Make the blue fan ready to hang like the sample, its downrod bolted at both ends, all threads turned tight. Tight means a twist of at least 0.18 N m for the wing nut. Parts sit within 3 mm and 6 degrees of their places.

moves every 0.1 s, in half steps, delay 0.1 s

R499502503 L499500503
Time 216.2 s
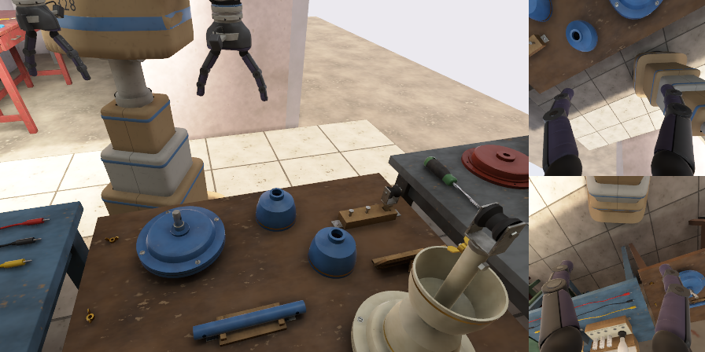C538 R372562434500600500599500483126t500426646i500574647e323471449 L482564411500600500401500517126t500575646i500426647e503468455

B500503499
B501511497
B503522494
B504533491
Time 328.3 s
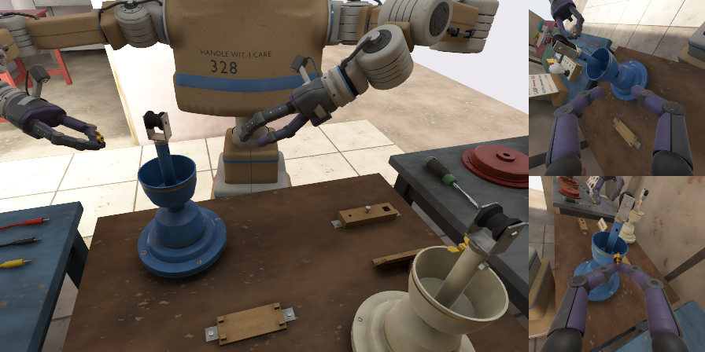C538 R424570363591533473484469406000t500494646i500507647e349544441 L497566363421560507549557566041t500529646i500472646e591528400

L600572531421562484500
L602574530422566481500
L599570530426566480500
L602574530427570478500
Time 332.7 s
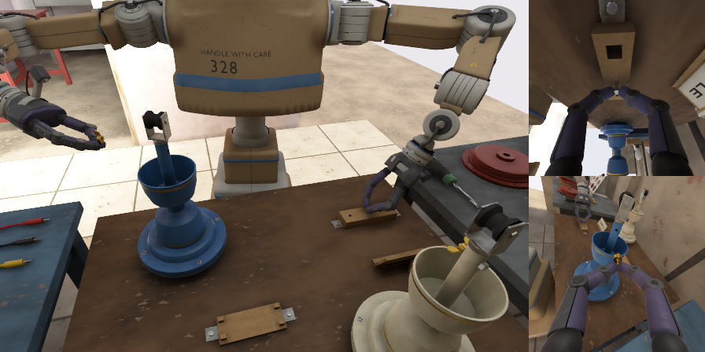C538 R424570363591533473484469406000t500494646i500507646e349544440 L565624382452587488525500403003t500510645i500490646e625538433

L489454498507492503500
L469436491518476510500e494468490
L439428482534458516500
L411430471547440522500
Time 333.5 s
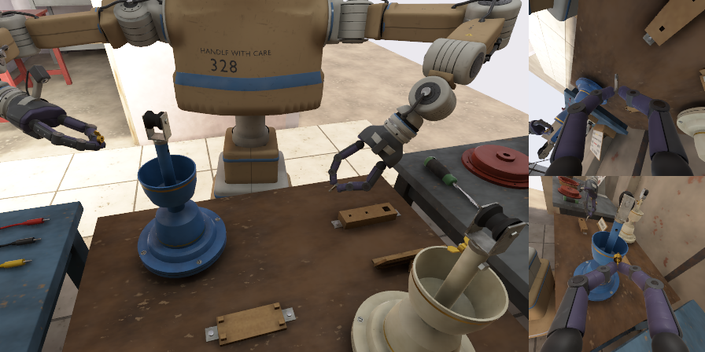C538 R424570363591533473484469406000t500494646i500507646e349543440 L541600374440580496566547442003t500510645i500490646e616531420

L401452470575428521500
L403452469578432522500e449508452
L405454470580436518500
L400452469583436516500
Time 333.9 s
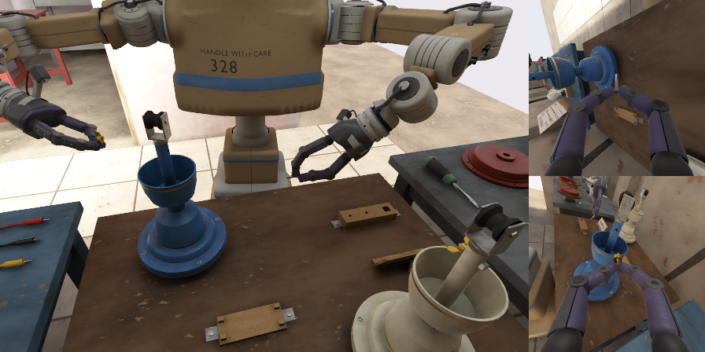C538 R424570363590533473483469406000t500494646i500507646e349543441 L516588366427568504567570523003t500510645i500490646e605532409

L397450468587440514500
L393450466588444513500
L387450467586448509500
L386452470578456508500
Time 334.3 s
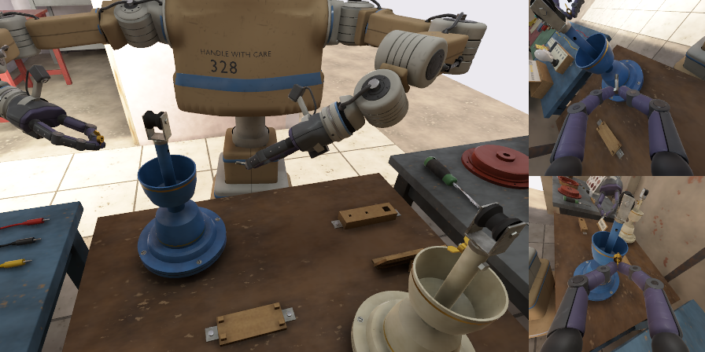C538 R424570363590533473483469406000t500494646i500507646e349543441 L496578360419558511542544579003t500510645i500490646e588536398

L395460479563466505500
L415478492540478503500
L447492503519488500500
L479500504
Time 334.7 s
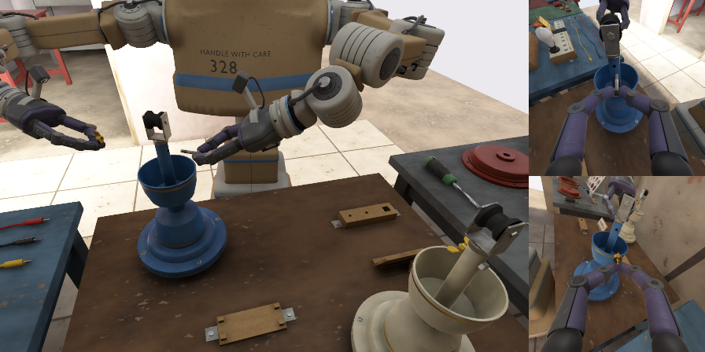C538 R424570363591533473483469406000t500494646i500507646e349543441 L472569356414548516518501598003t500510645i500490646e566536393

hold
L503502501
hold
hold
hold
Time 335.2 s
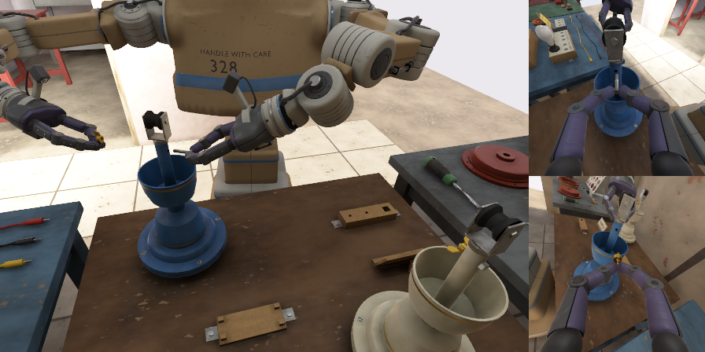C538 R424570363591533473483469406000t500494646i500507646e349543441 L471569356414548515517500599003t500510645i500490646e564537392

hold
L504502502
L504502502501500502500
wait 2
L495500503499498498500
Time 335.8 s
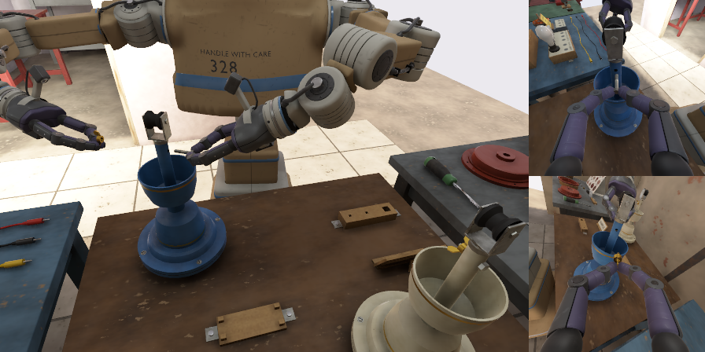C538 R424570363591533473483469406000t500494646i500507646e349543441 L471569356413548515517499599003t500510645i500490646e565537392

L488500503
L489500505497498499500
L492500503
L495500503
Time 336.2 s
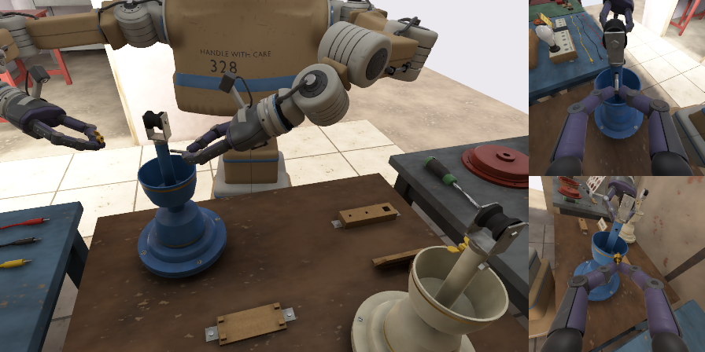C538 R424570363591533473483469406000t500494646i500507646e349543441 L469569356414549514516500599003t500510645i500490646e564537392

L495502503
L498502504
L498502504
L498500504
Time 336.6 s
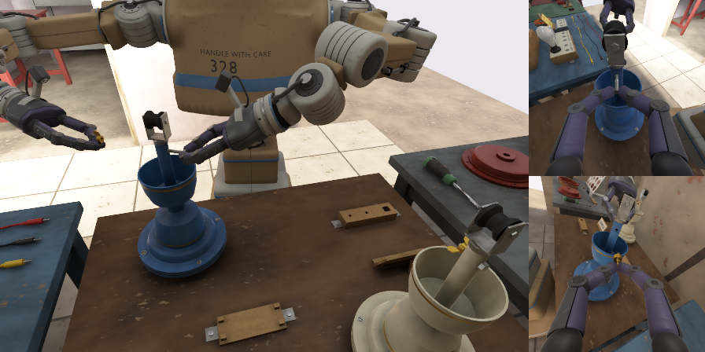C538 R424570363591533473483469406000t500494646i500507646e349543441 L468569356414549513515501599003t500510645i500490646e563537392

L495500503
hold
hold
hold
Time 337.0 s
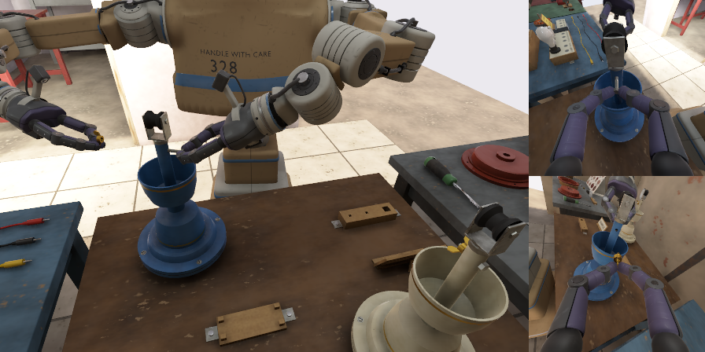C538 R424570363591533473483469406000t500494646i500507646e349543441 L467569356414549513515501599003t500510645i500490646e562537392

hold
hold
R516502499 L498502504
R534504498 L493502504
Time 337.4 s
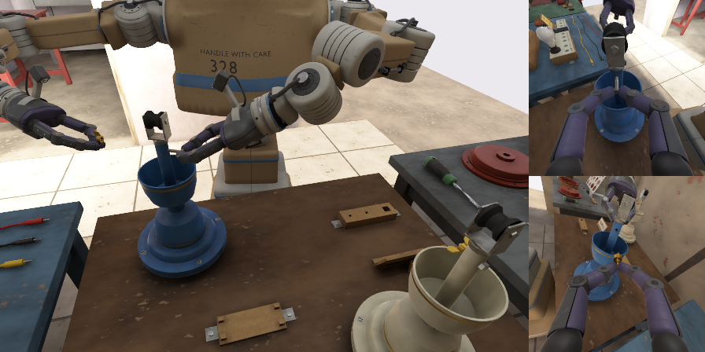C538 R424570363591533473483469406000t500494646i500507646e349543441 L467569356414549513515501599003t500510645i500490646e562537392

R549508495500502500500 L490502504
R560508493500504500500 L490500504
R566508492 L492500503
R561508492499502503500t500511495i500482491 L493502504
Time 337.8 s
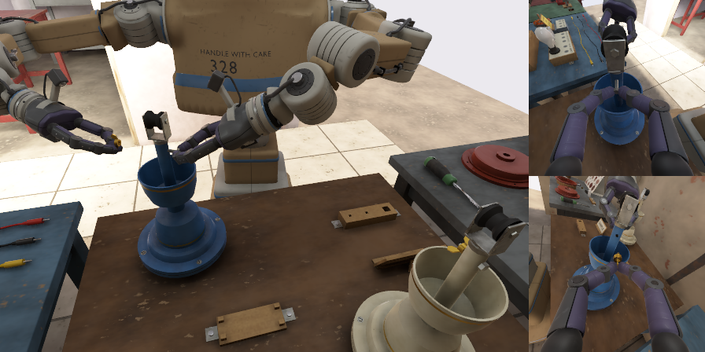C538 R434571362590533472482469406000t500494646i500507646e351546436 L465569357414549513515501599003t500510645i500490646e561537392

R551508494t500510496i500483492 L492502505
R541506498500502500500e511506476 L490500506
R522502501e505500490 L490500504
Re501496497 L493502504
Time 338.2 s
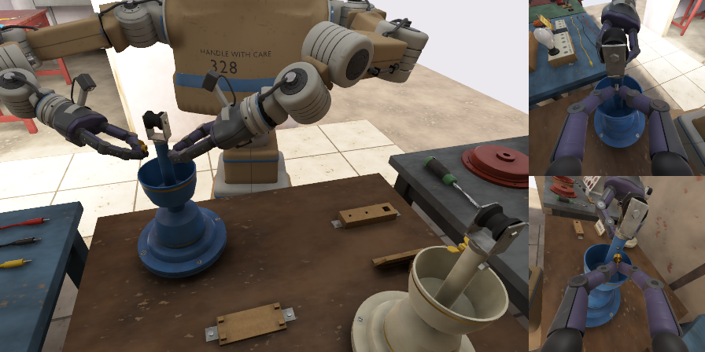C538 R445572360590534471482469407000t500494646i500507647e353549430 L463569357414549513515501599003t500510645i500490646e559537392

L498502504
hold
hold
R501502502
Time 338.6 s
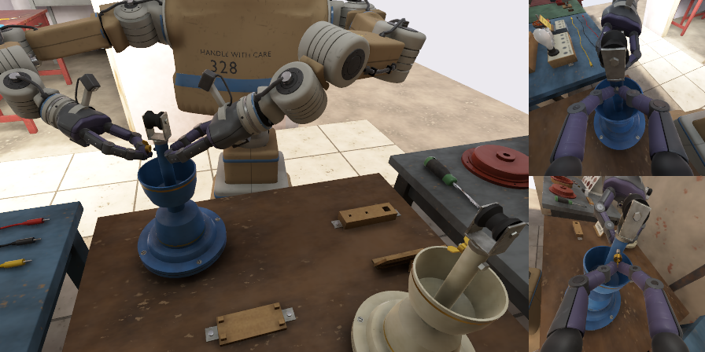C538 R446572360590534471481469407000t500494646i500507647e354549429 L462569357414549513515501599003t500510645i500490646e558537392

hold
hold
hold
R504502500
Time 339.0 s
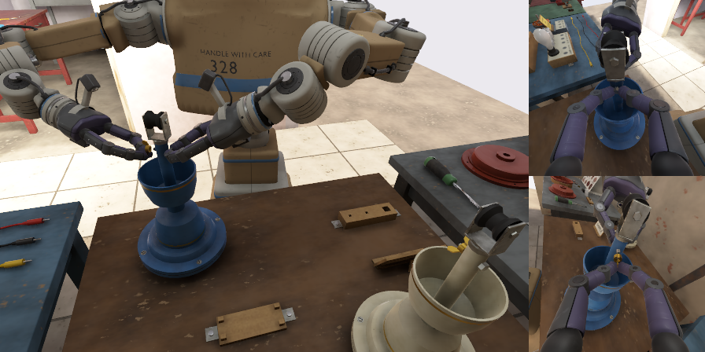C538 R446572360590534471481469407000t500494646i500507647e354549429 L462569357414549513515501599003t500510645i500490646e558537392

R508502497
R509502499
R507502500
R506502501
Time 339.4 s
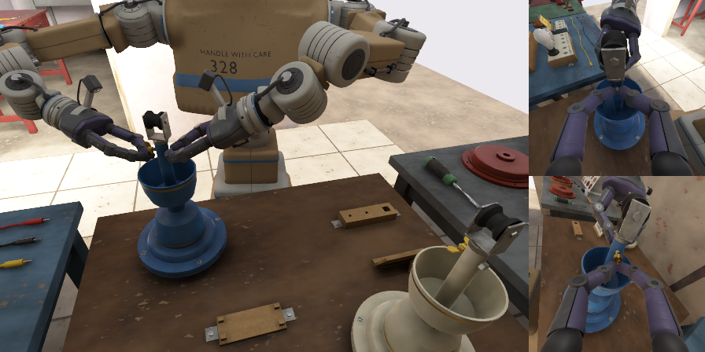C538 R447572359590534471481469407000t500494646i500507647e354549428 L462569357414549513515501599003t500510645i500490646e558537392

R506500501
hold
R504498502
R502498503
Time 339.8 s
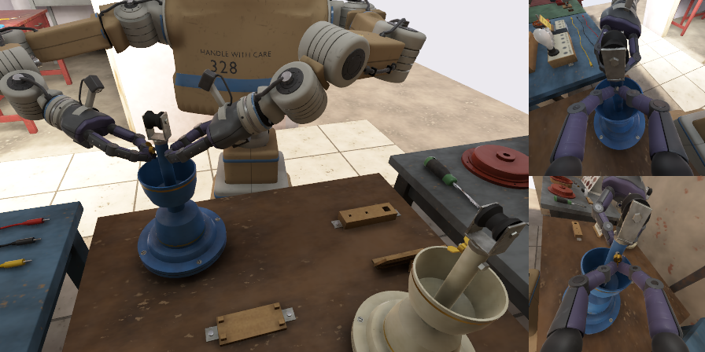C538 R448572359590534471481469407000t500494646i500507647e354549428 L462569357414549513515501599003t500510645i500490646e558537392

R502498503
R502500503
hold
R503502501
R503502501
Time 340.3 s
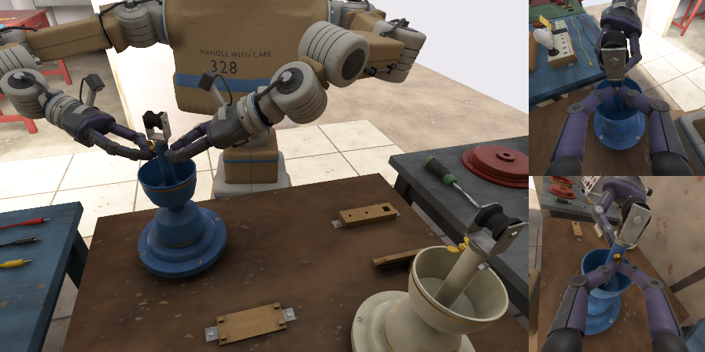C538 R448572359590534471481469407000t500494646i500507647e354549428 L462569357414549513515501599003t500510645i500490646e558537392

hold
hold
R504502502
R506502501
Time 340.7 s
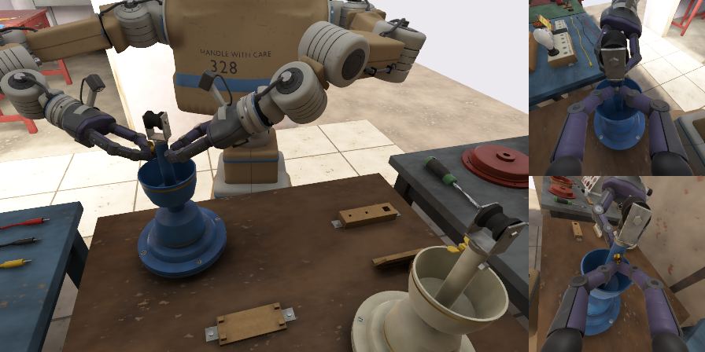C538 R449572359590534471481469407000t500494646i500507647e355549427 L462569357414549513515501599003t500510645i500490646e558537392

R507502500
R506500501502500499500
R504500502512500497500
R504500502527500495500t500511494i500482491
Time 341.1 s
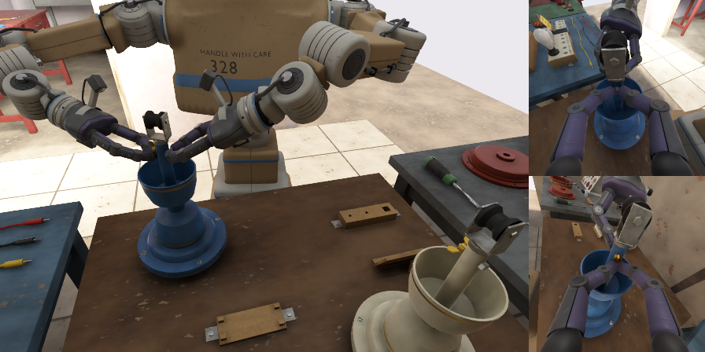C538 R450572359590533472481471406000t500494646i500507647e355550427 L462569357414549513515501599003t500510645i500490646e558537392

R505500504542500492500t500513493i500479489
R503502505551500491500t500515491i500476486
R503500505553500490500t500517490i500473483
R503500505547500492500t500519489i500470481
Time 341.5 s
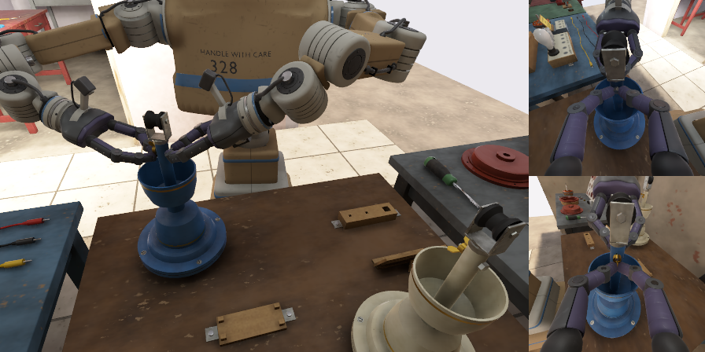C538 R450572360592535483480503402000t500494645i500507646e357550423 L462569357414549513515501599003t500510645i500490646e558537392

R502500503528500496500t500521487i500468479
hold
Rt500519489i500471482
Rt500513494i500479489
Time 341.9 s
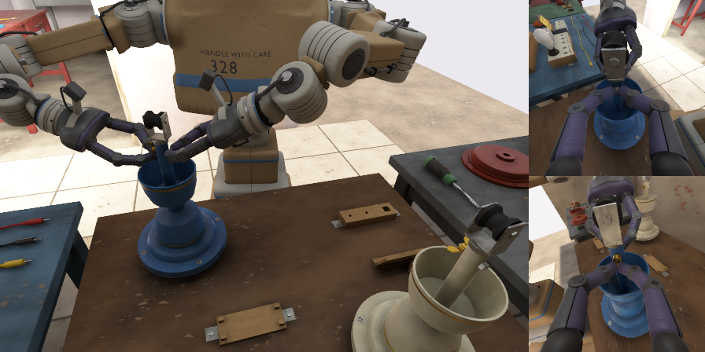C538 R450572360593535489480521404000t500494645i500507646e359550420 L462569357414549513515501599003t500510645i500490646e558537392

Rt500509496i500484493
hold
Rt500508496i500487494
Rt500503499i500495498
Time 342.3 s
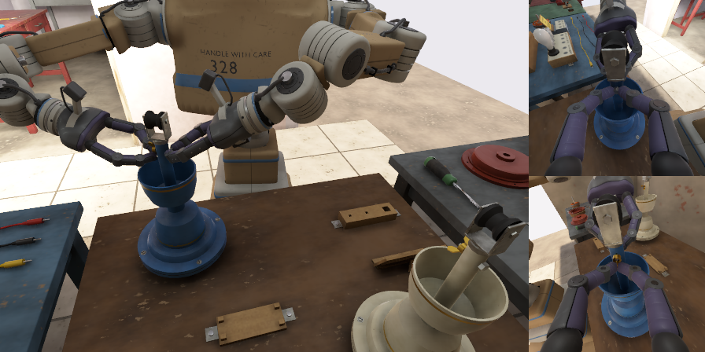C538 R450572360593535489480521404000t500494646i500507646e359550420 L462569357414549513515501599003t500509645i500490646e558537392

Rt500499500i500501500
Rt500497500i500503500
Rt500495500i500504500
Rt500493500i500506500 Lt500480489i500533480
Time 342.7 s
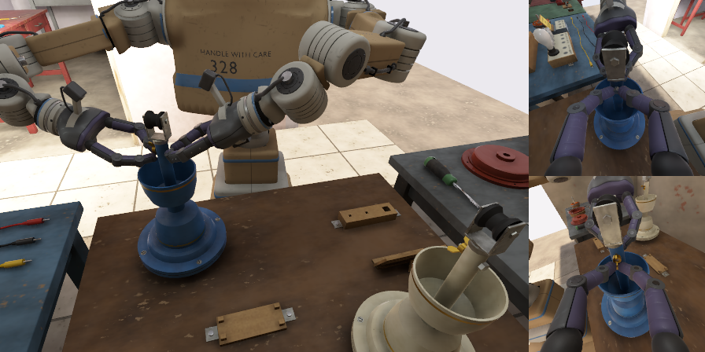C538 R450572360593535489480521404002t500491646i500510647e359550420 L462569357414549513515501599003t500510645i500490646e558537392

hold
Rt500497500i500503500
hold
hold
R498502504499500498500
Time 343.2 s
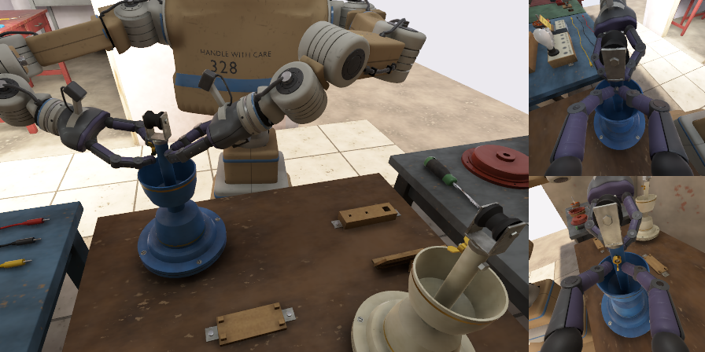C538 R450572360593535489480521404013t500485646i500515647e359550420 L462569357414549513515501599003t500510645i500490646e558537392

R489504505497502488500
R480504506495506477500
R473502503495508473500
R474498500495508473500
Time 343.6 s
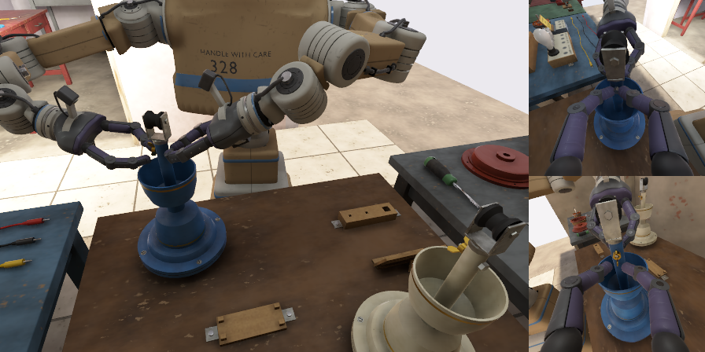C538 R447572360596525485480521404013t500485646i500515647e357552424 L462569357414549513515501599003t500510645i500490646e558537392

R485498498497504483500
hold
R501502502499500498500
hold
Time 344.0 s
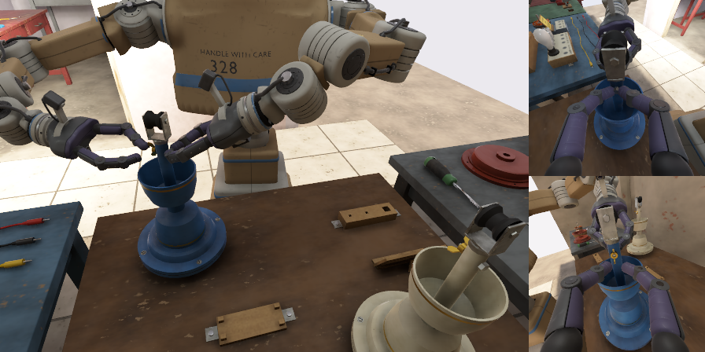C538 R444571360597515483480521404013t500485646i500515647e355555428 L462569357414549513515501599003t500510645i500490646e558537392

hold
Rt500490500i500490498
hold
Ri500491498
hold
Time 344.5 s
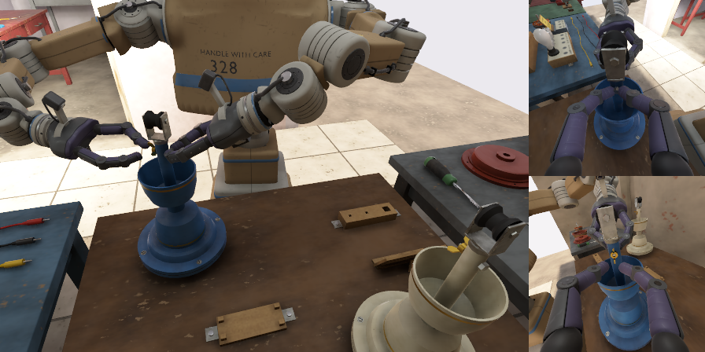C538 R444571360597514482480521404014t500480646i500511646e355555428 L462569357414549513515501599003t500510645i500490646e558537392

hold
hold
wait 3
R502494499451494509500 Lt500483492i500528484
R502488499402488517500 Lt500486494i500524487
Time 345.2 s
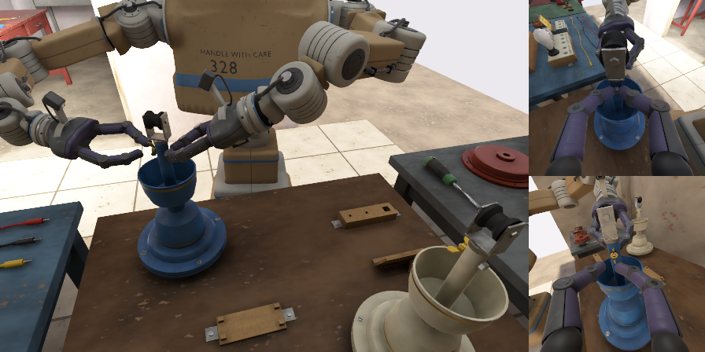C538 R444571360597514482480521404013t500475646i500504645e355555428 L462569357414549513515501599003t500510645i500490646e558537392

R502486499385486520500e496480498 Lt500488495i500522489
R503488501385486520500 Lt500489495i500519490
R502490503386484522500 Li500518492
R502492506385484523500 Lt500490496i500517492
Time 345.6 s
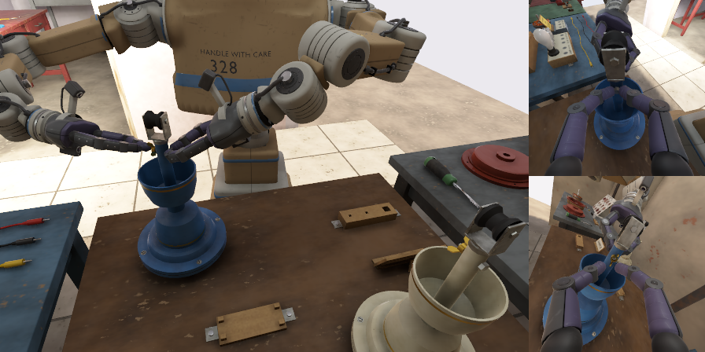C538 R444569359597514481489454412013t500475646i500504645e355552429 L462569357414549513515501599004t500511646i500490646e558537392

R504494510385484523500 Li500516493
R505496511383484521500 Lt500491496i500515493
R503500512385484523500
R503504512383484524500 Lt500491496
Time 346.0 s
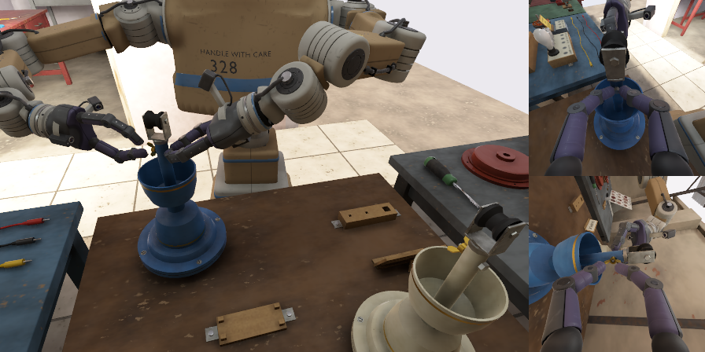C538 R445567360597513481511401488013t500475646i500504645e354551429 L462569357414549513515501599005t500511646i500490646e558537392

R508506509386482522500 Li500514494
R514506508391484522500e501492494
R523504502431490515500
R528502499482498505500
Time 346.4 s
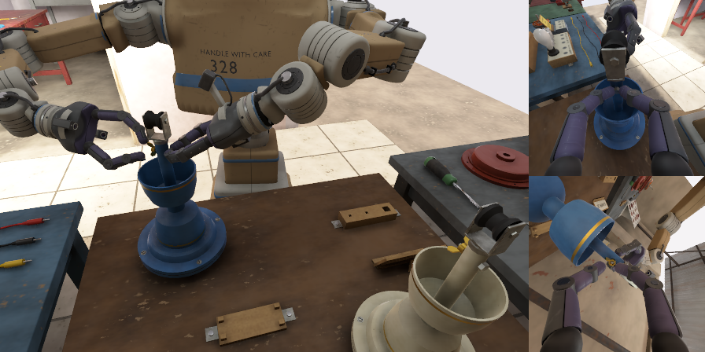C538 R446568362597513481522422559013t500475646i500504645e354549430 L462569357414549513515501599005t500511646i500490646e558537392

R520500494544506491500
R508496495591514483500
R501496494612516479500
R500498493614516478500
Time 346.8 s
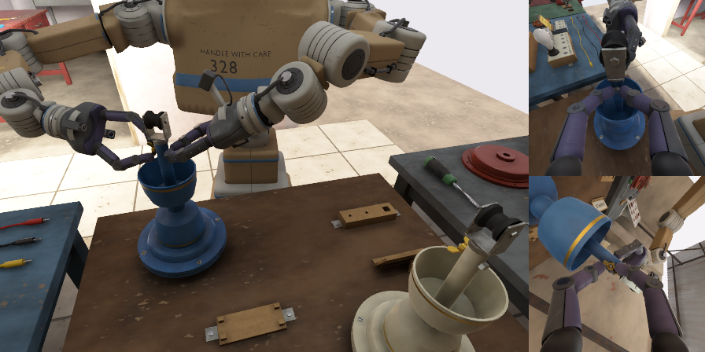C538 R450568361597514481522414547013t500475646i500504645e355551427 L462569357414549513515501599005t500511646i500490646e558537392

R499502491613516476500
R499502491615518477500t500501500i500500499e504504495
R498504494618518477500e502500496
R498506494615516477500t500502500i500499499
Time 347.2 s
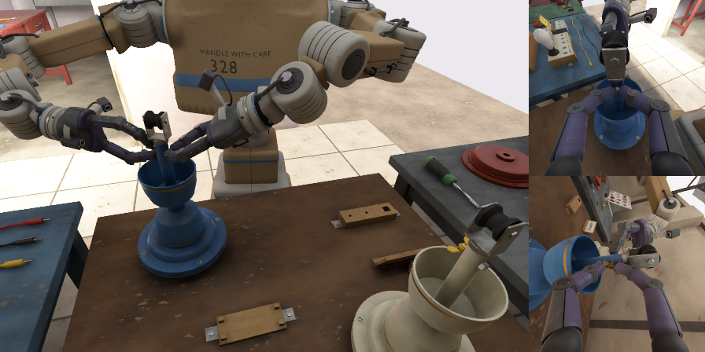C538 R450567359597514481506407463014t500475646i500505645e356552426 L462569357414549513515501599005t500511646i500489646e558537392

R498510497615516477500i500498499
R499510498615516477500t500502499i500497499
R500510500615518477500
R500510500608516479500
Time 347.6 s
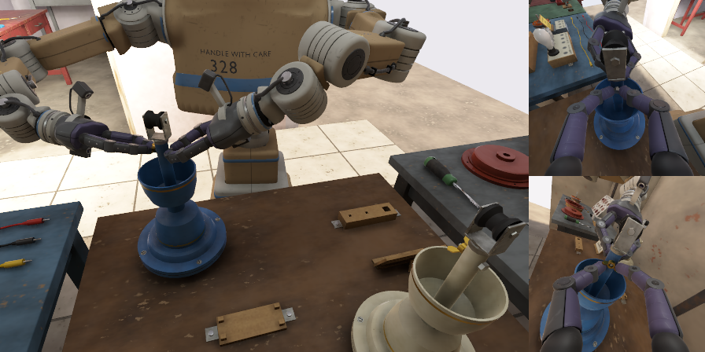C538 R449569357597514481486469406013t500476646i500505644e357555425 L462569357414549513515501599005t500511646i500489646e558537392

R497508502568510488500
R493504504517502497500
R489496505456494509500
R487492506409488517500
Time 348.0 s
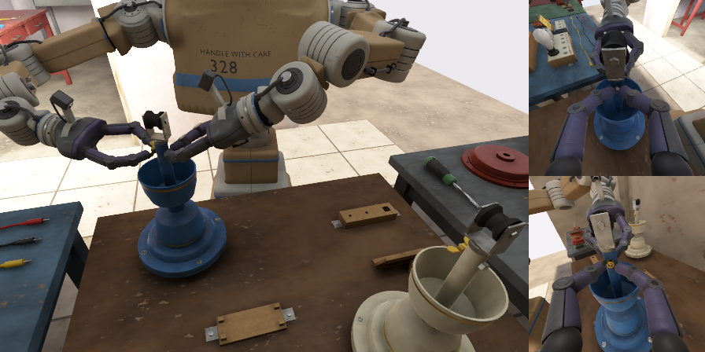C538 R448570357597514481478519404012t500476646i500505644e357557426 L462569357414549513515501599005t500511646i500489646e558537392

R488490507389484523500t500499501i500501501e490476506
R489492509385484523500i500501501e490474506
R494494509386484522500 L501500502
R501494509385482523500
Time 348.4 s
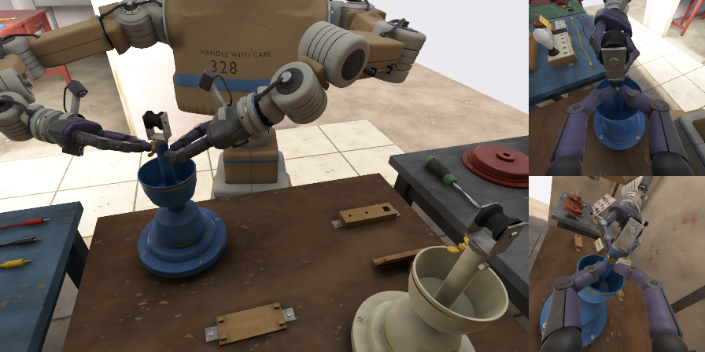C538 R445568358597514480491445417012t500476646i500504644e355553428 L462569357414549513515501599005t500511646i500489646e558537392

R504496510385482523500
R505498511382482523500
R503500512382484523500
R503502512385484523500
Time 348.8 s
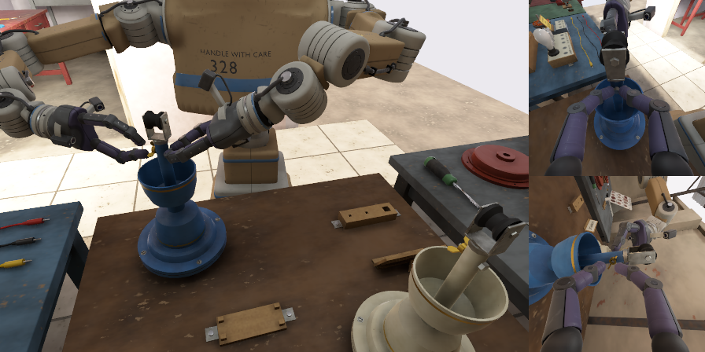C538 R446567360597513481511401488012t500475646i500504644e354551429 L462569357414549513515501599005t500511646i500489646e558537392

R503504512385484523500
R502508511386484522500
R501510509383482524500
R502510506385482523500e499488498
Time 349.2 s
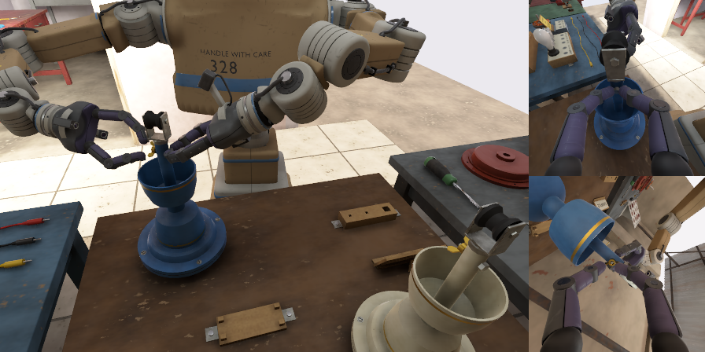C538 R446568362597514481523430568012t500475646i500504644e353550430 L462569357414549513515501599005t500511646i500489646e558537392

R507510503386484522500
R513510501391486522500
R517506501430490513500
R521502499483498503500
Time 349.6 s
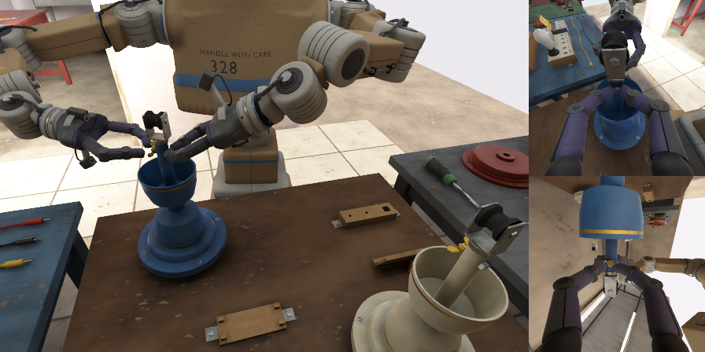C538 R447570363597514481518508598012t500475646i500504644e354549429 L462569357414549513515501599005t500511646i500489646e558537392

R515498498544506491500
R507494500591512483500
R503492501610516480500
R502492499617518479500
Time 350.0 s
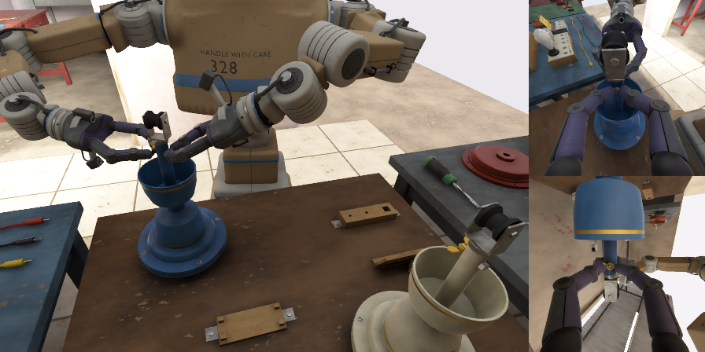C538 R450569362597514481521485597013t500475646i500504645e355550428 L462569357414549513515501599005t500511646i500489646e558537392

R501492494615518477500t500500499i500500499
R501496494615516477500e505502492
R500496493617516476500t500500498
R500498493614516478500t500501499
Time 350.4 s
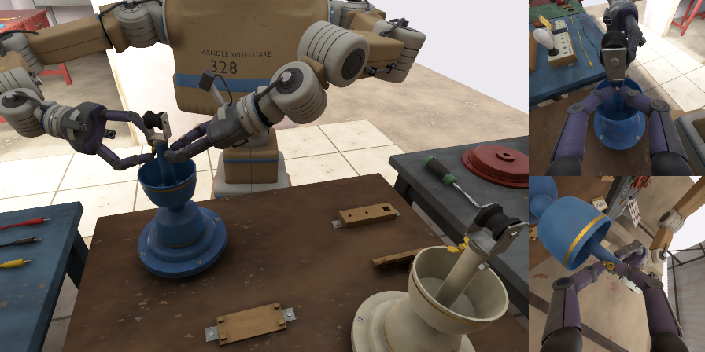C538 R450568361597514481523420556013t500475646i500504644e355551427 L462569357414549513515501599005t500511646i500489646e558537392

R498502494614516478500t500502499
R497502492615518477500
R498506494615518477500e502504496
R498508494615516477500
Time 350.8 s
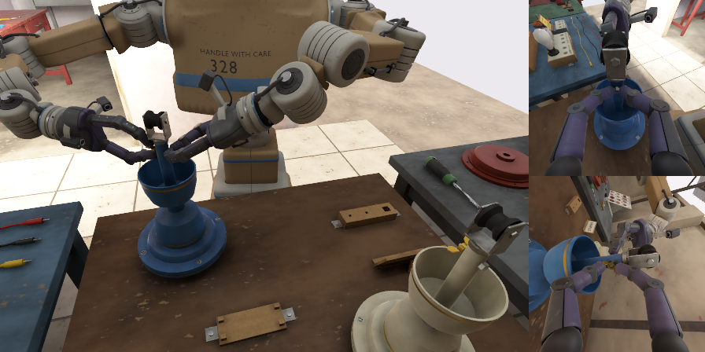C538 R449567359597514481505407463013t500475645i500505644e356553426 L462569357414549513515501599005t500511646i500489646e558537392

R498508494615516477500
R499510498615516477500
R500510500617516479500
R498510501606516480500
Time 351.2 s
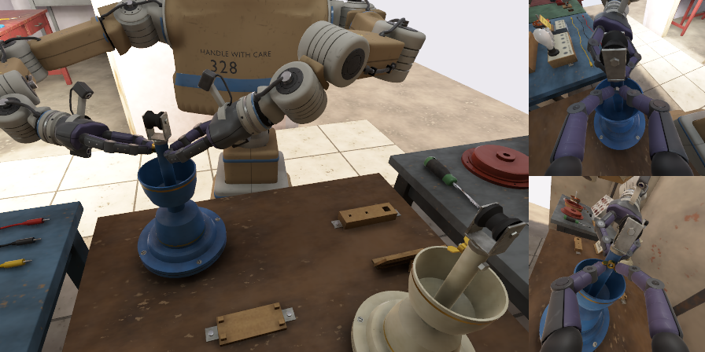C538 R449569357597513481486469406013t500475645i500505644e357555425 L462569357414549513515501599005t500511646i500489646e558537392

R499508503570510487500
R502504503525504494500
hold
R501500502
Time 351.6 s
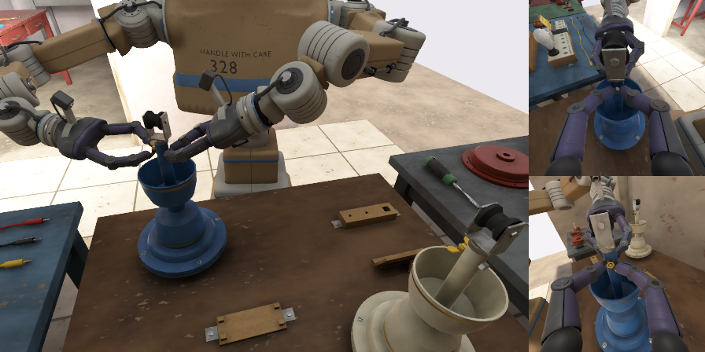C538 R449570357597514481478520405013t500475645i500505644e357557426 L462569357414549513515501599005t500511646i500489646e558537392

R499500503492498503500
R492496505453492511500
R484492505410488519500e490476506
R483490506386484522500t500499501i500499500
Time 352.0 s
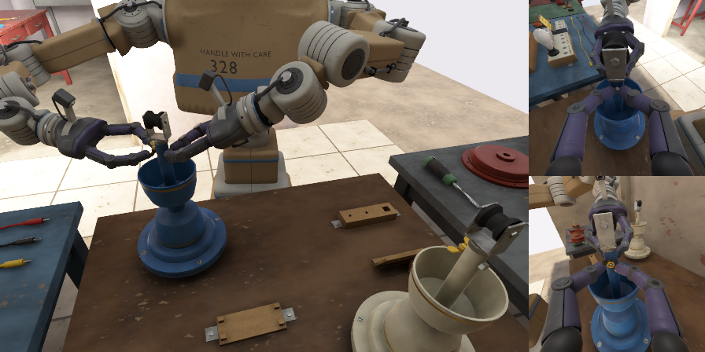C538 R448570357597514481480506402013t500476645i500505644e357557426 L462569357414549513515501599005t500511646i500489646e558537392

R488490507385482523500
R496492509385482523500
R501494509382484523500
R502496511385484523500
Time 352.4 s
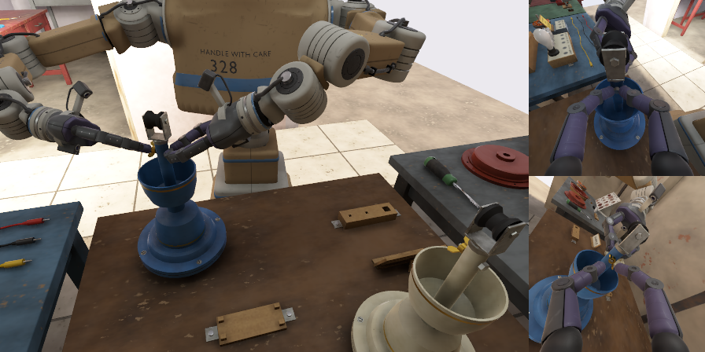C538 R445568359597514481497428430013t500475646i500504644e355552428 L462569357414549513515501599005t500511646i500489646e558537392

R503498512386484522500
R503502512386482522500
R503502512383482524500
R503504512385484523500e497488502
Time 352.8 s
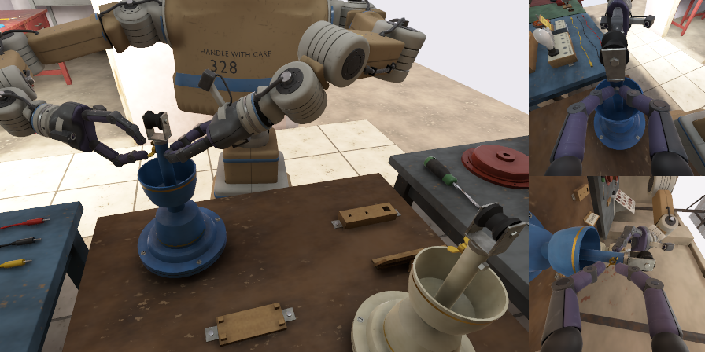C538 R446567361597514481516402510013t500475646i500504644e354551429 L462569357414549513515501599005t500511646i500489646e558537392

R502506511385484523500e497486502
R501508509385484523500
R502510506385484523500
R507512503386484522500
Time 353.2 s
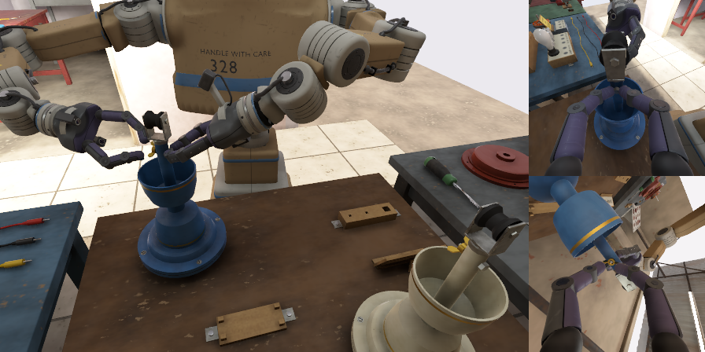C538 R446568362597514480524448582013t500475646i500504644e353549430 L462569357414549513515501599005t500511646i500489646e558537392

R513512501393484522500
R516508499433490514500
R521502499481498503500
R516496499544506491500
